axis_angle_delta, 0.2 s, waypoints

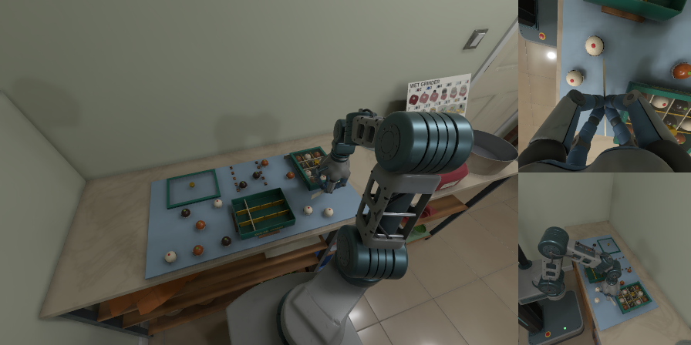R 423 -256 87, 0 0 -100, 85 -53 0, 4, tips 0 -11 156, 11 0 156, 0 12 157, -11 0 157. Base. Camera 16 140 704, 66 -20 -73, -29 -96 0

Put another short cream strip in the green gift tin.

position: 0.0 4.3 1.3; rotation: 0.02 0.05 1.00 18.3; gripper: 0.0; thumb: 0.0 1.6 -1.0; index: -2.7 0.0 -1.8; middle: 0.0 -2.7 -1.8; ring: 2.8 0.0 -2.0
base: 0.0 0.0 0.0
